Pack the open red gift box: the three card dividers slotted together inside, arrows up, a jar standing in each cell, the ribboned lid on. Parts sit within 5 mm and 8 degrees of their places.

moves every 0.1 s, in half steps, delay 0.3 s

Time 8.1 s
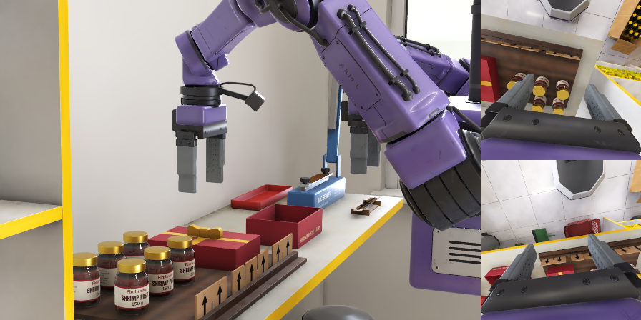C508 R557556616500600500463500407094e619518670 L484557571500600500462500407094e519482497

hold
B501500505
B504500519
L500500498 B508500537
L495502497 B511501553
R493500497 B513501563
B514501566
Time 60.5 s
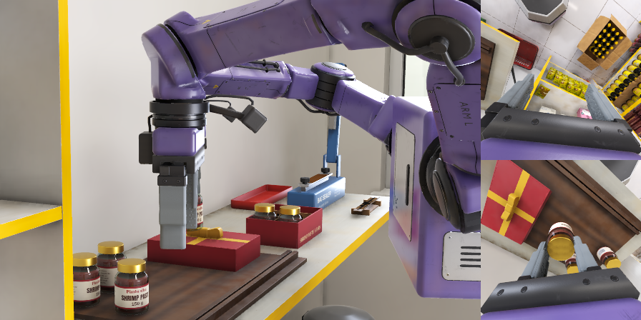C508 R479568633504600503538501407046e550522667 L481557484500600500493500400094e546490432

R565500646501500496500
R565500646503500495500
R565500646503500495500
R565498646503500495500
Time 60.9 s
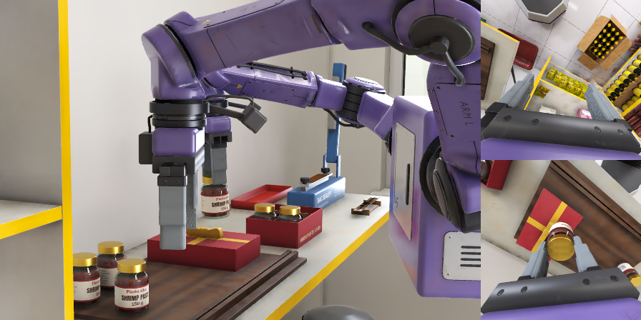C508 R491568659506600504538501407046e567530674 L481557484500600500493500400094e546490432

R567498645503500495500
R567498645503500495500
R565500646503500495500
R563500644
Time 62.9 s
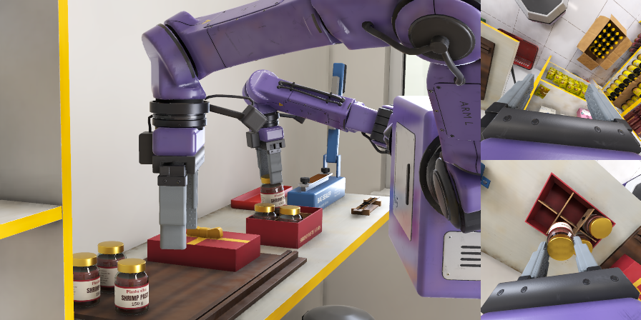C508 R519581722512599508539503408046e583543675 L481557484500600500493500400094e546490432

R500512500498500500500
R507530503493500509500
R511546506489500518500
R513554506489500520500
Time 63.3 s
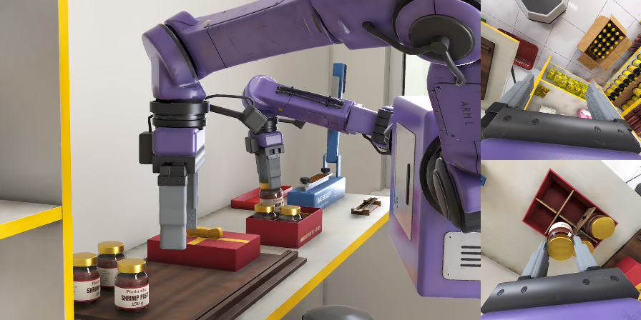C508 R518583721512599507539502408046e583543675 L481557484500600500493500400094e546490432

R511550506492502513500
R507532503495500507500
R502512500498500502500
hold
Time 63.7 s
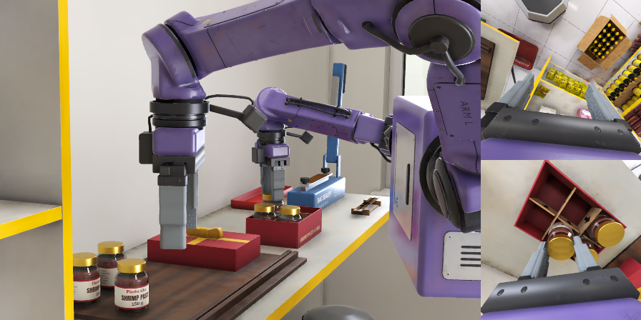C508 R520593723501600501538500408046e588548674 L482557484500600500493500400094e546490432

hold
hold
R500500500500500500522
hold
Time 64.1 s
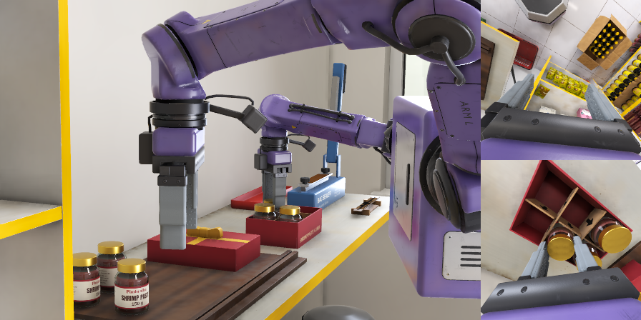C508 R520594722501600500538500408046e588549674 L481557484500600500493500400094e546490432

hold
hold
R500496500
R500472500
R497444494
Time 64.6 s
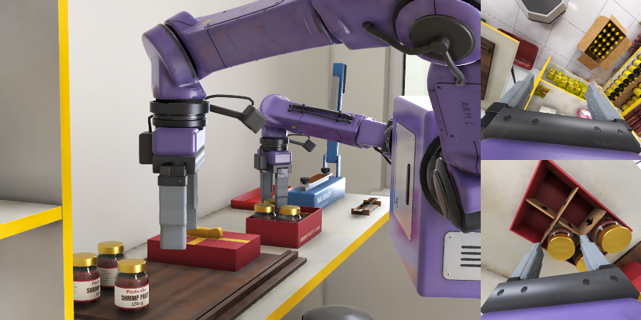C508 R520594722501600500538500408068e588549674 L481557484500600500493500400094e546490432

R481424471
R460426439
R437450407
R423476385
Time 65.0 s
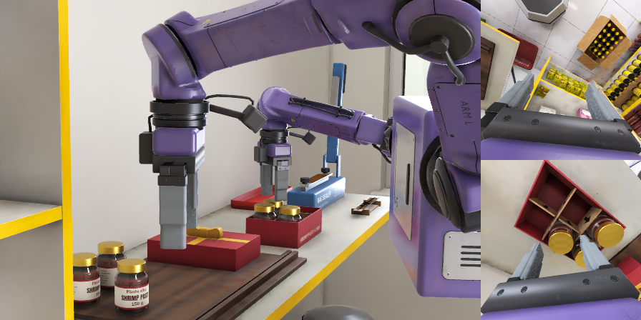C508 R518584719500600500538500408068e587547674 L481557484500600500493500400094e546490432

R415496374
R413500370
R413500370
R413500370
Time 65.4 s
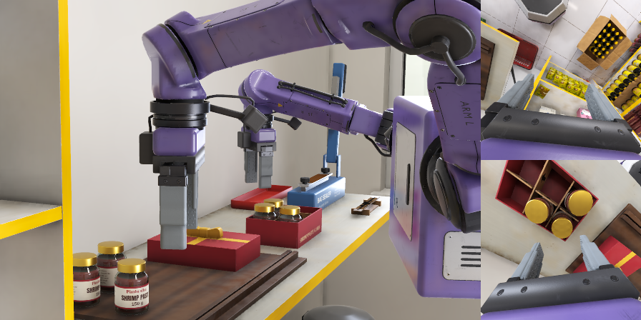C508 R504579699501600501538501408068e584543675 L481557484500600500493500400094e546490432

R413500370
R411502370
R411502370
R411500370498502502500e407454474
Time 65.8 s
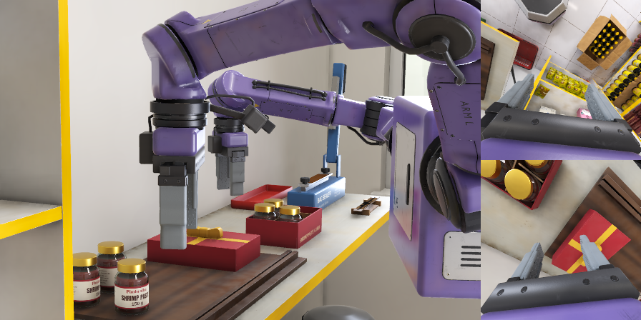C508 R490579678501600501538501408068e573535675 L481557484500600500493500400094e546490432

R411500370e406460466
R410500368e398462455
R411500370e394464444
R411500370e396466433
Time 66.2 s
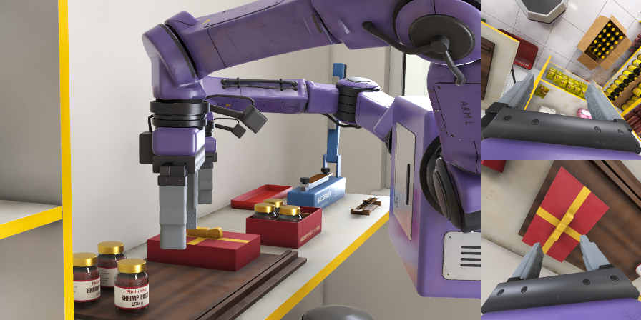C508 R472579651501600501538500407068e556526670 L481557484500600500493500400094e546490432

R411500370e397474423
R411500370e399482413
R411500372501500504500e404490404
R417502382e416498402
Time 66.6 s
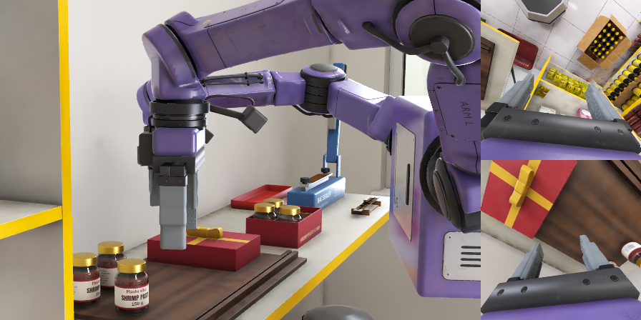C508 R456579626501600500538500407068e536520658 L481557484500600500493500400094e546490432

R437510409e437508423
R461520443e462510449
R480518475e484510478
hold
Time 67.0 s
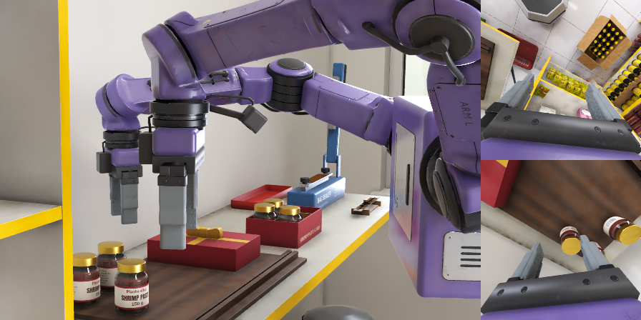C508 R444580608501600501538500408068e520519641 L481557484500600500493500400094e546490432

R498502500
hold
hold
R500522502
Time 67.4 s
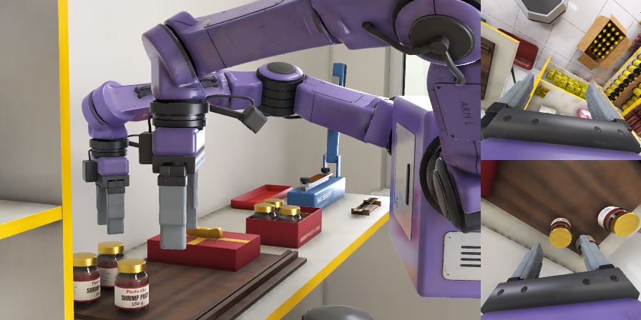C508 R441583605500600500538500408068e518520638 L481557484500600500493500400094e546490432

R503542504
R505556503
R502550502
R500532500
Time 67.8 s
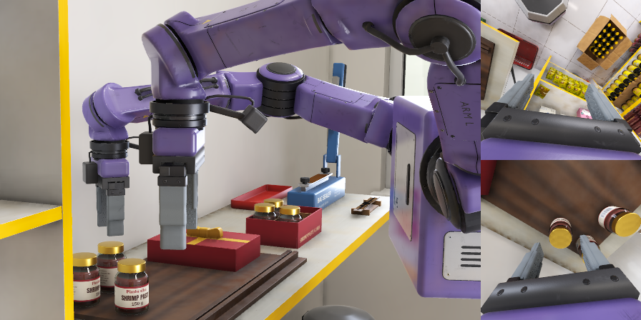C508 R442587605500600500538501407068e518522638 L481557484500600500493500400094e546490432

R500514500
hold
hold
hold
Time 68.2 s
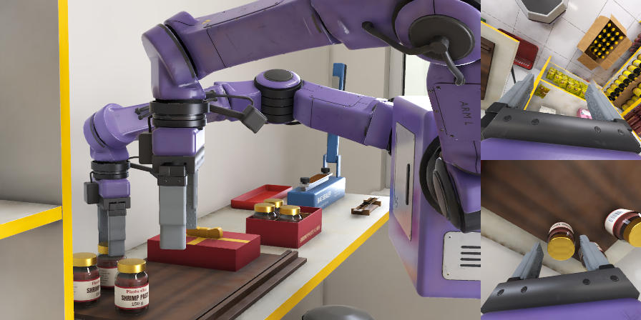C508 R442593605500600500538501408068e518524639 L481557484500600500493500400094e546490432

R500498500500500500460
R500498500500500500460
R500498500500500500460
R500500500498500500490
R500494500498500500490
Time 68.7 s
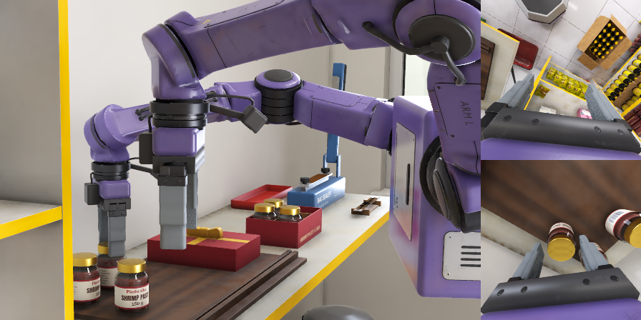C508 R442593605500600500538501408046e518524639 L481557484500600500493500400094e546490432

R500472500500500500490
R500440500e506478499
R505400503502500500500e510462498
R512376512502500502500e519454507
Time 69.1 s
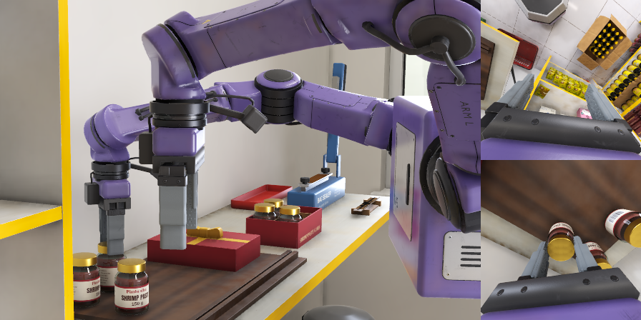C508 R442592605500600500538500408046e518523639 L481557484500600500493500400094e546490432

R539392544504500501500
R569426578504500501500
R591464605504500499500
R599486616504500499500e600504598
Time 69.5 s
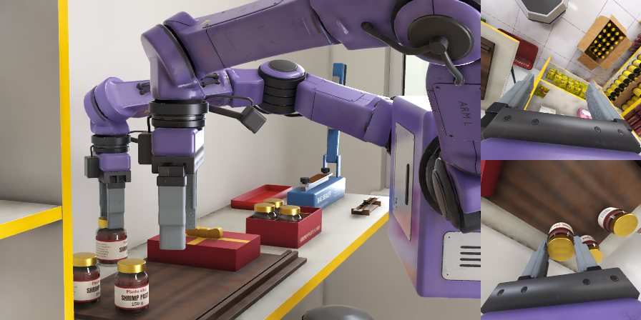C508 R444572608499600502538502408046e522516641 L481557484500600500493500400094e546490432

R603498615e606520593
R603500615504500499500e608534584
R603500613504500499500
R603500613504500499500
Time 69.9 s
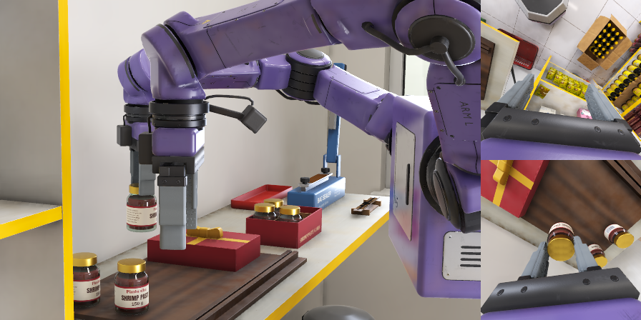C508 R459568625498600504538505408046e539515659 L481557484500600500493500400094e546490432

R603500613504500497500
R601500616504500497500
R601500616504498499500
R601500614504498499500
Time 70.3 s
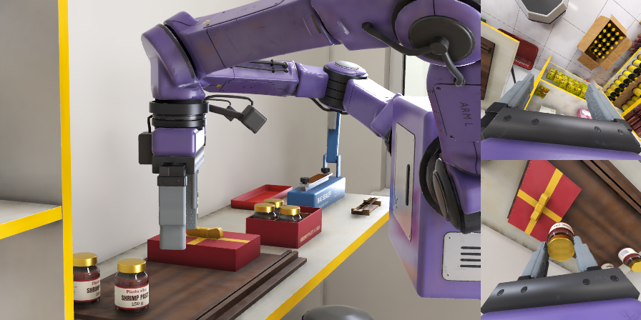C508 R477568647497600506538507408046e560524671 L481557484500600500493500400094e546490432

R601500614504500499500
R601500614504500499500
R601502614504500499500e575572490
R599502614504500499500e575550486
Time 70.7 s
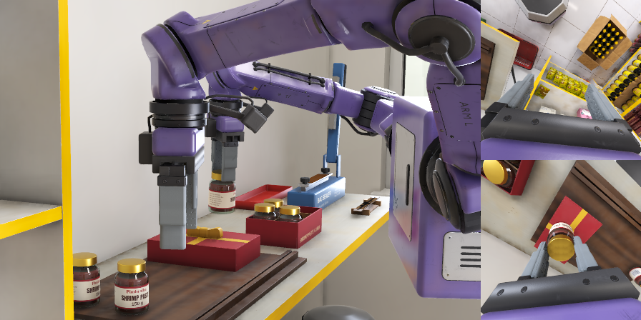C508 R496568668497600508538509408046e579539675 L481557484500600500493500400094e546490432

R601500616506500499500e571528485
R601498616e566516484
R599498612506500499500e558502485
R591500603e550496486
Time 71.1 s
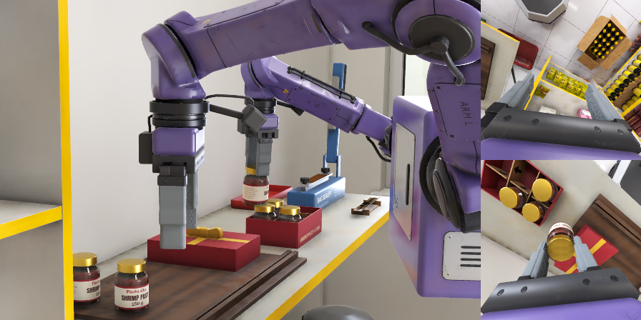C508 R516568692497599511538511408046e592550673 L481557484500600500493500400094e546490432

R569510578504500499500e537502488
R545518552e523510490
R522516523
hold
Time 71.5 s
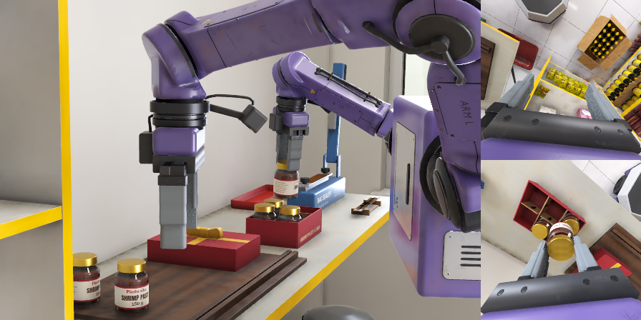C508 R532569711497599513538513408046e602551670 L482557484500600500493500400094e546490432

hold
hold
hold
R500498500
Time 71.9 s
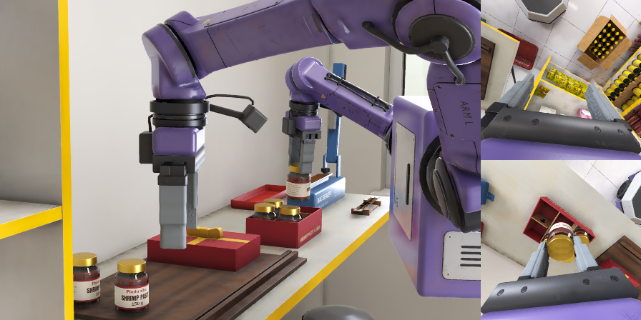C508 R535571714497599514538514409046e603552670 L481557484500600500493500400094e546490432

R500502500
R500530502
R501556504
R501558504
R502538500
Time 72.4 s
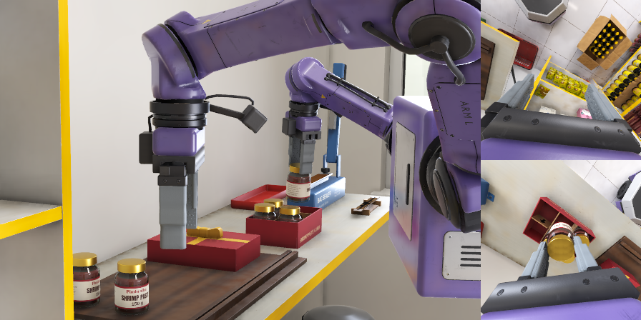C508 R535573714497599514538514409046e603553669 L481557484500600500493500400094e546490432

R501516496
R503508491
R503506493
R502514500
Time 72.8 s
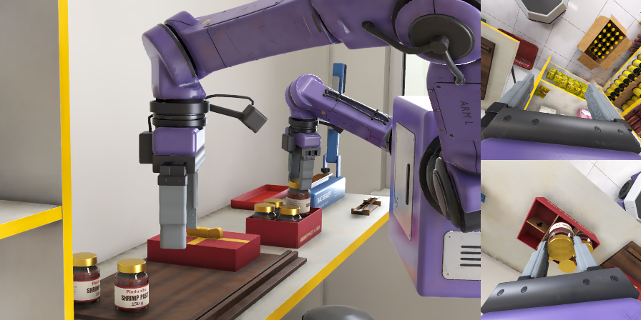C508 R535581715497599514538514409046e605557668 L481557484500600500493500400094e546490432

R499530508490498498500
R496546515481500495500
R496552515479500495500
R498550510483500497500
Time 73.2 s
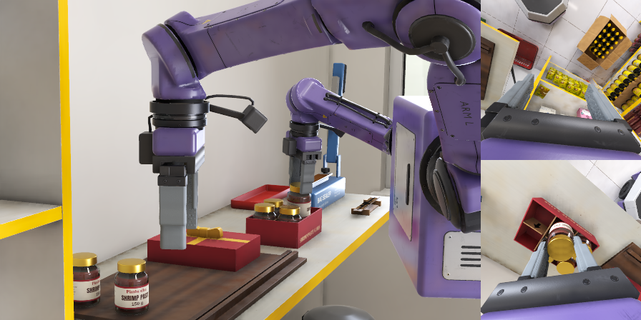C508 R535586715498599510539510408046e605558668 L481557484500600500493500400094e546490432

R501530504
R502512500
hold
hold
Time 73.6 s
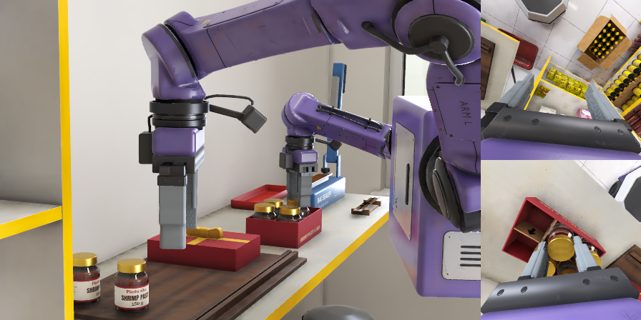C508 R535594717500600500539500408046e602557669 L481557484500600500493500400094e546490432

hold
R500500500500500500522
hold
hold
hold
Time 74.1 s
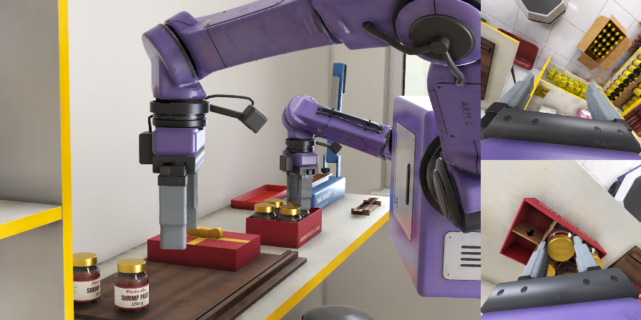C508 R535594717500600501539501408046e602557669 L481557484500600500493500400094e546490432

R500496500
R500472500
R497446494
R483428472e489476510
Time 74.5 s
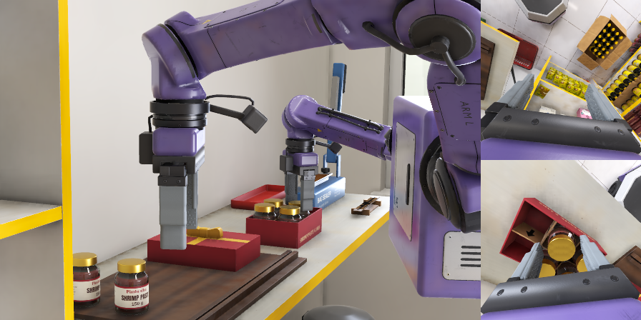C508 R535594717500600501539501408068e602557669 L481557484500600500493500400094e546490432

R467428442e489474510
R447450409e491478507
R436476387
R429494373
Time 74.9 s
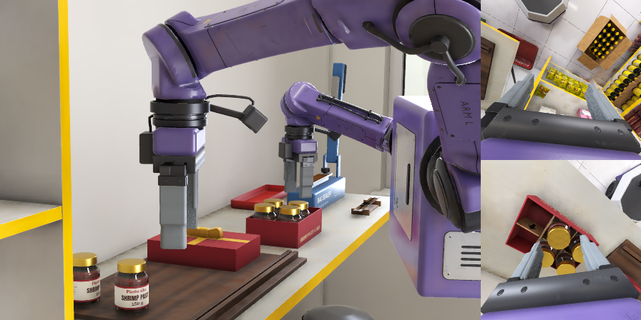C508 R532583712499600501539501408068e601553670 L482557484500600500493500400094e546490432

R427500370
R427502368
R425502368
R425500368
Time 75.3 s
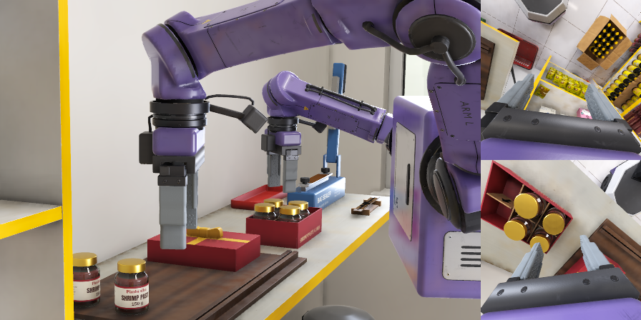C508 R518580687500600501539501408068e598549672 L481557484500600500493500400094e546490432

R425500368
R427500368
R427500368498500500500
R427500370
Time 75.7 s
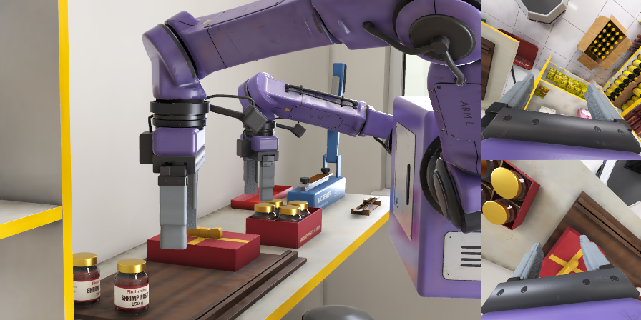C508 R505580663500600501539501408068e588543674 L481557484500600500493500400094e546490432

R425500370
R425502370
R425502368
R423500368
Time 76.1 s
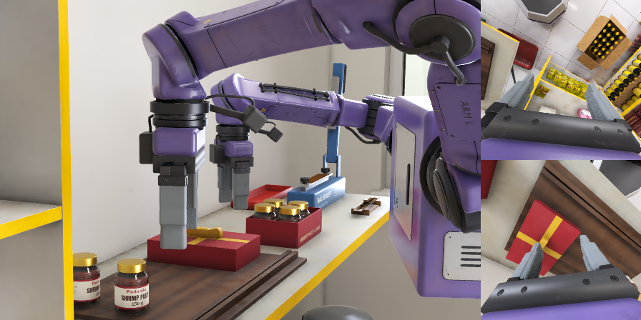C508 R491580639500600501539501408068e569535674 L481557484500600500493500400094e546490432

R423500368
R423500368e384470433
R425500368e389476422
R425500368498502502500e395484413
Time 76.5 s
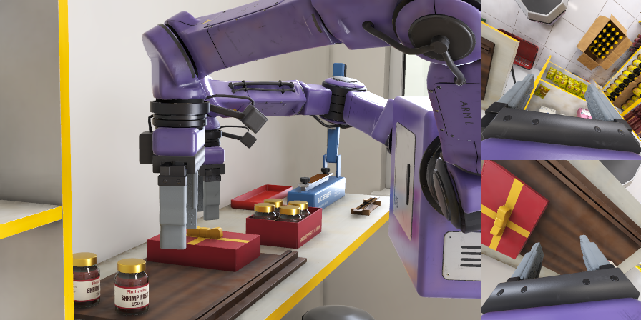C508 R477580615501600501539500408068e547525666 L481557484500600500493500400094e546490432

R425500370e402484402
R426500374e411490395
R431502383e425494396
R448510411e447504419
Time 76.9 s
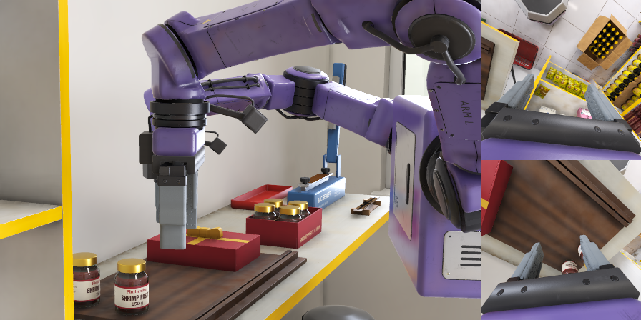C508 R466580594501600500538500408068e527522650 L481557484500600500493500400094e546490432

R467520444
R484518476
hold
R498502500
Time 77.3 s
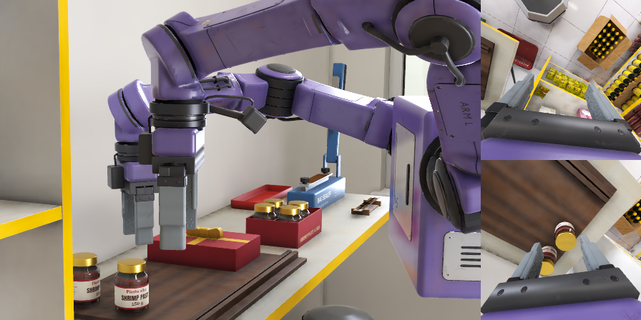C508 R456582576501600500538500408068e516522635 L481557484500600500493500400094e546490432

hold
hold
R498522498
R498542500500498500500
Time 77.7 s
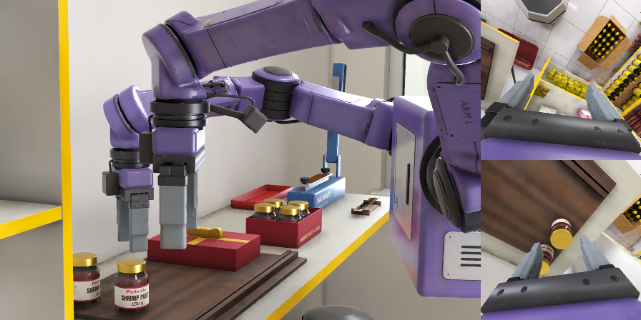C508 R455583575500600500538500408068e515522634 L481557484500600500493500400094e546490432

R500554500
R500548500
R500532500e496520501
hold
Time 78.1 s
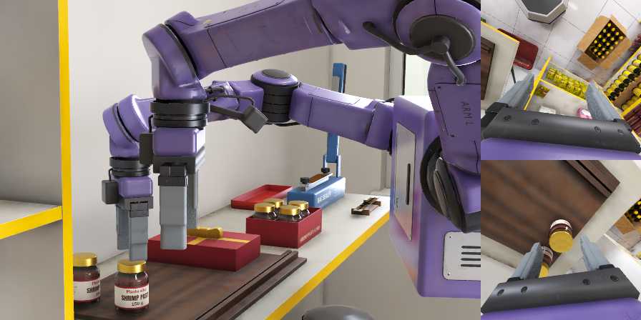C508 R455590575500600500539500408068e515525634 L481557484500600500493500400094e546490432

hold
hold
hold
R500500500500500500460
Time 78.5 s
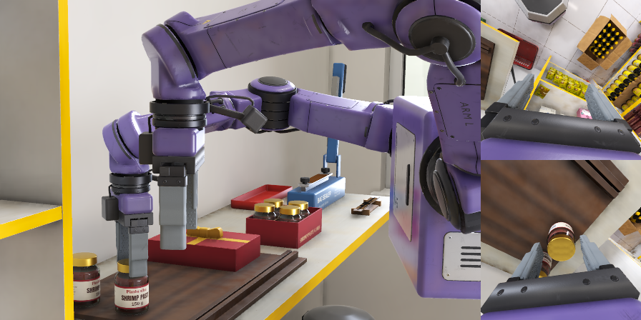C508 R455593575500600500539500408068e514527634 L481557484500600500493500400094e546490432

R500500500500500500460
R500500500500500500460
R500500500500500500490
R500494500500500500490
R500470500500500500490
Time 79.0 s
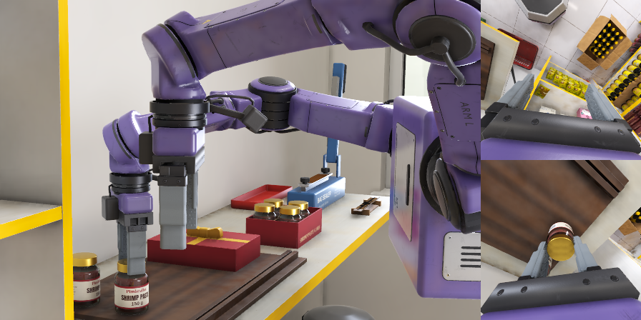C508 R455593575500600500539500408046e514527634 L481557484500600500493500400094e546490432

R500438500
R505396505e513454504
R511374519498500500500e520448513
R527390558e540458548
R544428600498502498500e561476581
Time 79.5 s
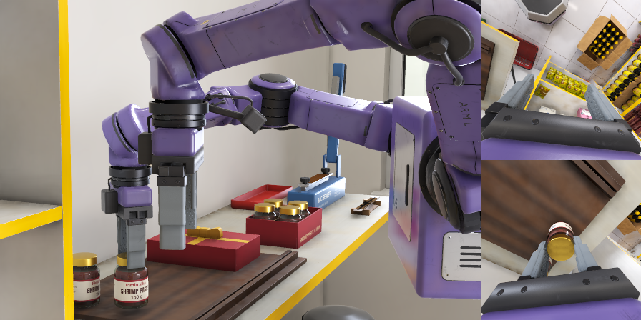C508 R455586575500600500539500408046e515522634 L481557484500600500493500400094e546490432

R557466633498502498500e577500603
R561488644496500499500
R565498646
R565500644497500496500
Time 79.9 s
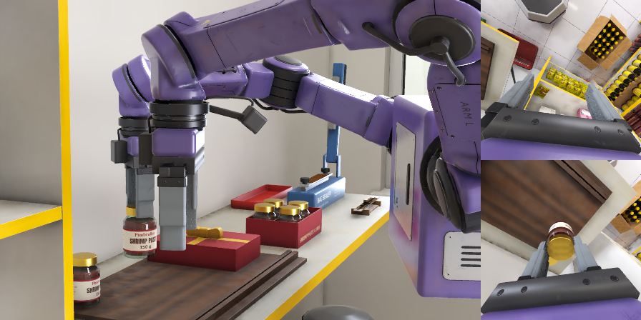C508 R461568590500600499539499408046e525517646 L481557484500600500493500400094e546490432

R565498644e599536576
R565500644
R565500646498500498500
R565500646
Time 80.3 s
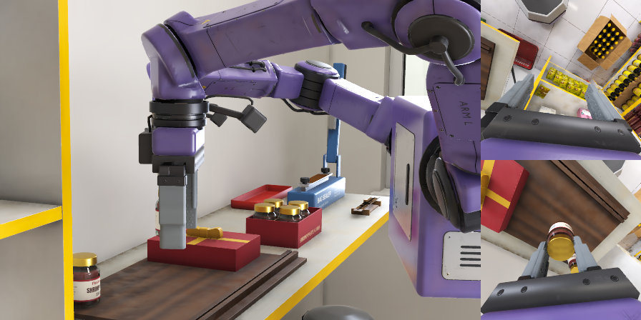C508 R473568617500600496539496408046e543522663 L481557484500600500493500400094e546490432

R565500646498500498500
R565500644
R565500644500500498500
R565500644498500498500
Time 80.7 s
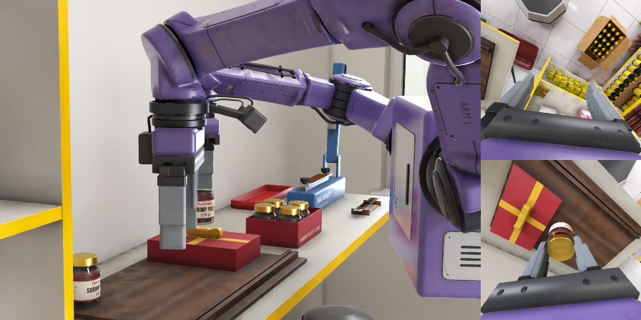C508 R484568644501600495539495408046e562529673 L481557484500600500493500400094e546490432

R565500644
R565500644498500498500
R565500644
R565500646500500498500
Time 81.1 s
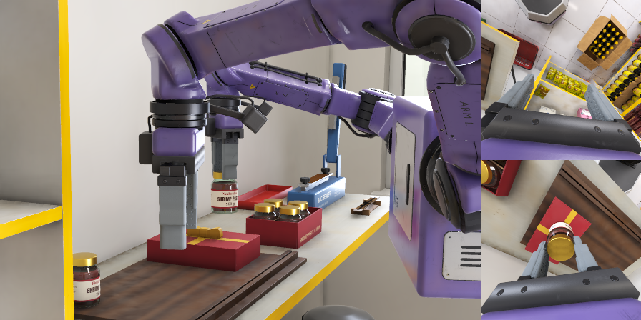C508 R495568667501600494539494408046e576536675 L481557484500600500493500400094e546490432

R563500646500500498500
R563498646
R565500644500500498500
R565498642500500498500
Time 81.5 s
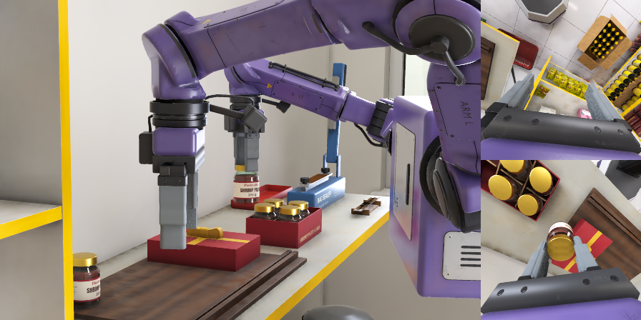C508 R506568694502600492539492408046e581540675 L481557484500600500493500400094e546490432

R562498638500500498500
R559498628
R546508600
R533516566
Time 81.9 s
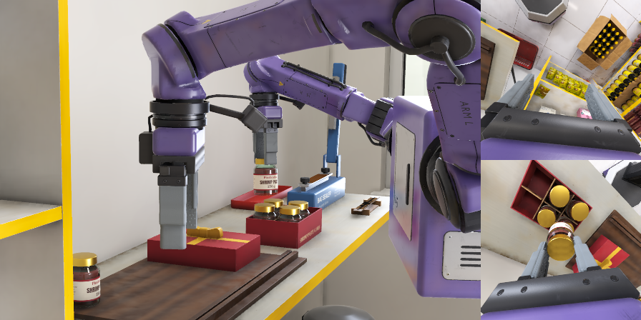C508 R519568723503599490539490408046e577537675 L481557484500600500493500400094e546490432

R517514534
hold
R503500504
hold
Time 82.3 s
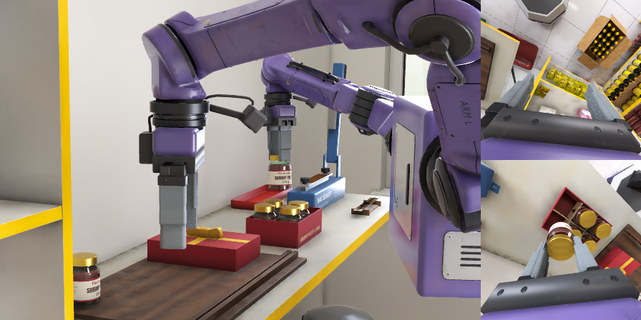C508 R525570738503600491539490408046e569532674 L481557484500600500493500400094e546490432

hold
R500532498
R499560496498500498500
R502562498
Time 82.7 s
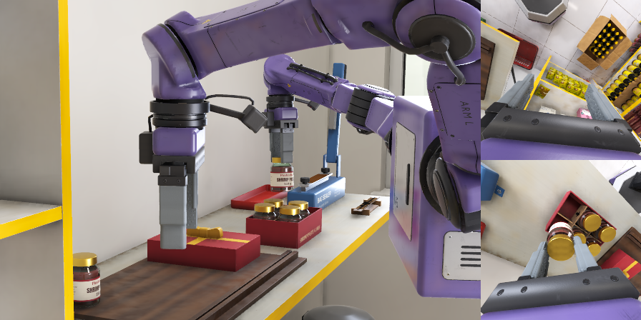C508 R526571738504600491539490408046e569532674 L481557484500600500493500400094e546490432

R502540500
R500516502
R498506502
R498506502
